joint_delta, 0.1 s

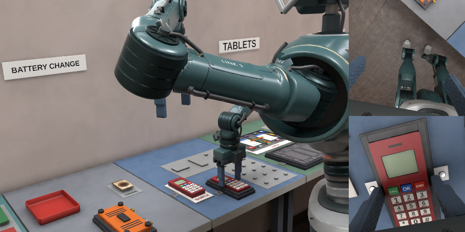R joints 70 53 -107 119 -117 69 -81, 337 -205 854, 0 0 -100, -44 -90 0, 66. L joints 117 55 -86 123 118 -103 72, 327 202 1211, -1 -1 -100, 0 -100 1, 110. Torso joints 478. Base. Camera -45 920 1401, 45 -86 -26, -89 -45 -4

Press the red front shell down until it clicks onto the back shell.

R501500500501501501500507 B500500500
